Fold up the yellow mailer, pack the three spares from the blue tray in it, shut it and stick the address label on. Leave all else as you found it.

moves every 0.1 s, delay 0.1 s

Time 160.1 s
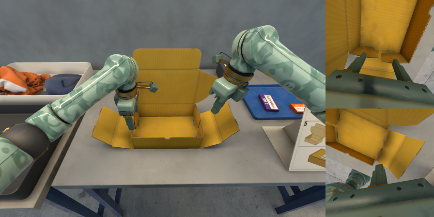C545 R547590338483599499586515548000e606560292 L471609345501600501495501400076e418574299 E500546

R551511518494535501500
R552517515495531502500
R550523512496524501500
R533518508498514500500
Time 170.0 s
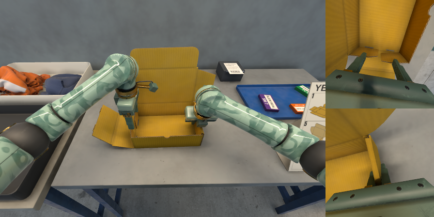C545 R534624353500593538600499502009e591580290 L471609345500600500495500400075e418574299 E500546

R498512502
R498515501
R498518501499500501506
R498518501
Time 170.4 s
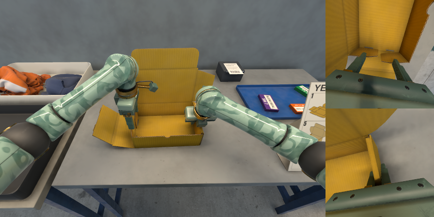C545 R534626354499593538600499504009e591580290 L471609346500600500495500400075e419574299 E500546

R498518501
L500509500
R498516502
hold
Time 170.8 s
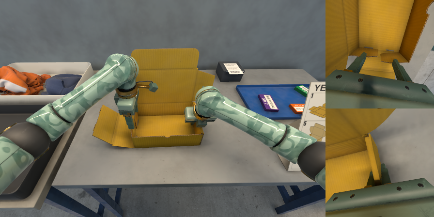C545 R534626354499593537600499504010e591581291 L471609346500600500495500400075e419574300 E500546

hold
hold
hold
R498509503 L500481500500500500471
R497503503 L499456500500498500460e486459514
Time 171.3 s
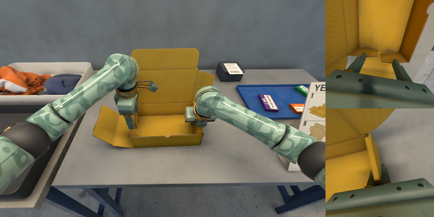C545 R534626354499593537600499504009e591581291 L471608345500600499495499400076e418572300 E500546

R497502503 L492450502499488498460e480452513
L485462500497476497484
L480480499497469497500
L479492499497467497495
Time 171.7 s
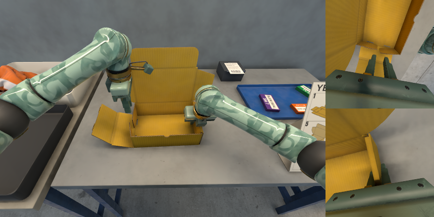C545 R533626354499593536600500504009e590580290 L468592344502600498512498401022e412558302 E500546

L479500499496466497500
L479502499496466497496e480498490
L478503499496465497500e480500489
L478503500496465497496
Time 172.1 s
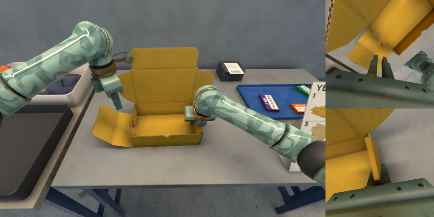C545 R533626354499593536600500504009e590580290 L458591344509600496562491422013e400554298 E500546

L479503500496466497500
L479502500497466497500
L478503500497466497500
L476505500497466497493
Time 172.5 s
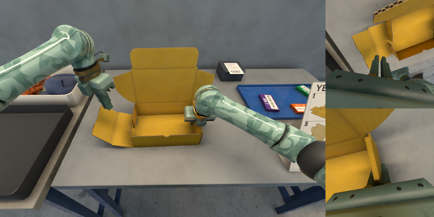C545 R533626354499593536600500504009e590580290 L449592344515599497591485462008e391553292 E500546

L471513499497470497500
L468518499497476498500
L478514499498486499500
hold
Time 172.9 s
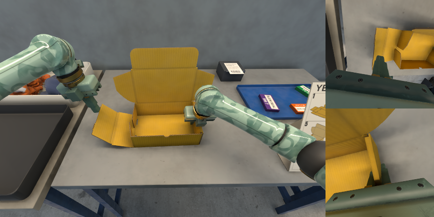C545 R533626354499593536600500504009e590580290 L438597344519598500598481499000e385554287 E500546

hold
L501500500500500500500
L498501500
L490509500
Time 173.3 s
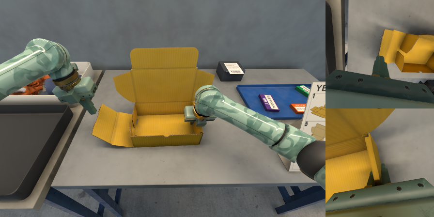C545 R533626354499593536600500504009e590580290 L436598344520598500598480504000e384554285 E500546

L484519500500500499500
L487533500500500497500e496521488
L495539500501500495500
L503531500501500495500
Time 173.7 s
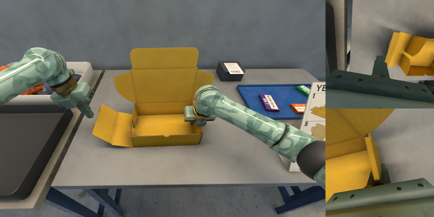C545 R533626354499593536600500504009e590580290 L432606344522598500598478504000e382558282 E500546

L510514501501499496500
L525504501500500497500
L538500501500500496500
L542498501501500492500
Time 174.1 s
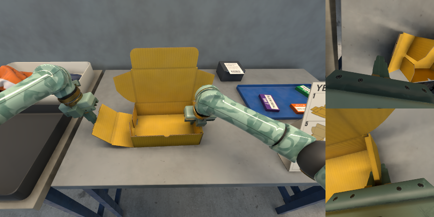C545 R533626354499593536600500504009e590580290 L436614345528596501596472504000e384564282 E500546

L537496501501500487510
L525492501501500485509
L517490501500500486521
L514491500500500488500
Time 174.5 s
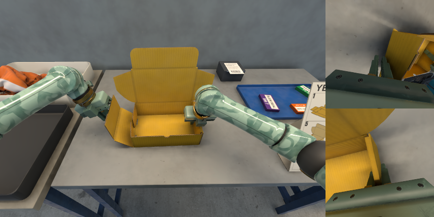C545 R533626354499593536600500504009e590580290 L451612345542591502591458504009e388567284 E500546

L514493500501500488520
L514495501501500488500
L514498501501500488512
L520498501500500488500
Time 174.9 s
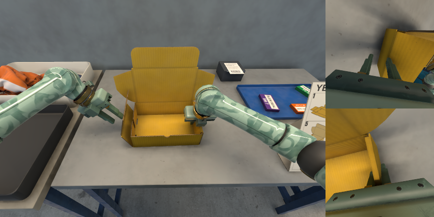C545 R533626354499593536600500504009e590580290 L457609345559581502580441503049e388571282 E500546

L524498500500500491507
L529496501
L531496501500500502505
L528498502502500509500
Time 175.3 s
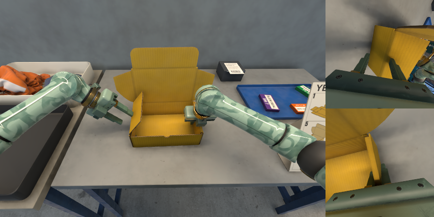C545 R533626354499593536600500504009e591580290 L468608346567574503574433503060e393574284 E500546

R499502500 L523502502503500514500
L514505503503500515500
L506505502503499513500
L502505502502499511500
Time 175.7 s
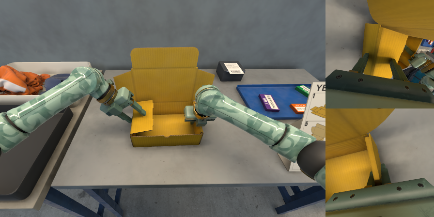C545 R533626354499593536600500504009e590580290 L475609347553585506585447501061e398570291 E500546

L501506502502499511497
L501509503504499514500
L501512504506499517497
L500515505507498519500
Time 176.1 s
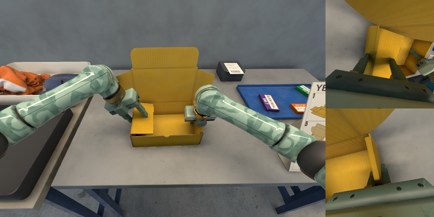C545 R533626354499593536600500504009e590580290 L476611348536593511593463500057e403568295 E500546

L499517506508497518494
L498515506508498514496
L499513505506498510497
L498511504506498508496
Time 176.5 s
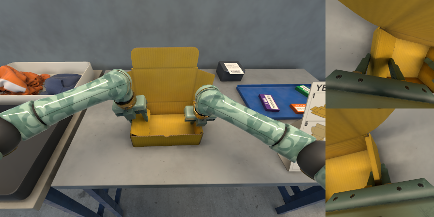C545 R533626354499593536600500504009e590580290 L475617350514597522599486501053e408567298 E500546

L498509504506498507486
L496509505508498508500
L493508506510498508471
L492507505508499505500
